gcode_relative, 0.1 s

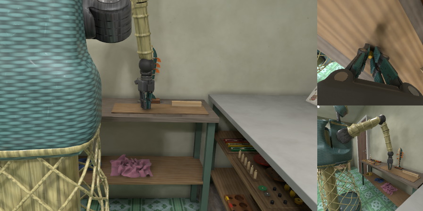R 665 -354 33, 0 0 -100, 49 -87 0, 14. Base. Camera -826 -316 463, 96 -7 -28, -6 -100 3

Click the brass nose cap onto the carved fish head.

G91 G1 X2.5 Y-1.1 Z19.0 A0.0 B0.0 C0.0 S0.0
